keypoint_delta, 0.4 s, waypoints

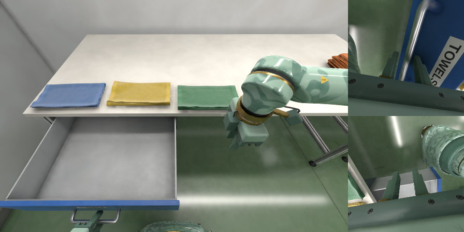R 168 375 204, -1 100 0, 2 0 -100, 26. L -267 637 29, 1 74 68, -1 -68 74, 32. Base. Head 0 52. Camera 1321, 0 79 62, 100 0 0

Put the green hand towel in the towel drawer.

R500500500 L497476480500501500500501499 B500500500 E499500
